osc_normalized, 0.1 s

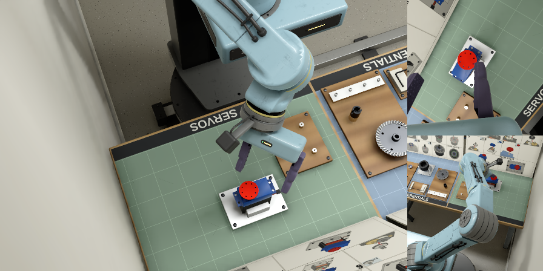R 539 -209 146, 39 -43 -82, -75 -66 0, 72. Camera 825 -356 965, -40 11 -91, 35 94 -4

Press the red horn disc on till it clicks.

[-0.021, 0.024, 0.038, 0.000, 0.000, 0.000, -0.99]
